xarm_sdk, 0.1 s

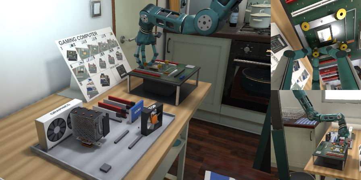R 436 -346 142, 0 1 -100, -18 98 1, 31, tips 0 -23 152, 21 12 152, -20 12 152. Base. Camera 487 760 488, 0 -91 -41, -100 0 0
arm.set_servo_cartesian([436.1, -346.3, 141.7, 179.6, -0.1, -169.8])
arm.set_gripper_position(178)
arm.move_thumb(0.0, -23.4, 152.1)
arm.move_index(21.0, 12.1, 152.4)
arm.move_middle(-20.4, 11.8, 152.1)
base.move(0.0, 0.0, 0.0)

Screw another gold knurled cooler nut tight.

arm.set_servo_cartesian([435.5, -346.7, 141.6, 180.0, 0.1, -158.4])
arm.move_thumb(0.0, -22.8, 152.1)
arm.move_index(21.6, 12.7, 152.3)
arm.move_middle(-19.8, 11.9, 152.1)
base.move(-0.2, 0.0, 0.0)
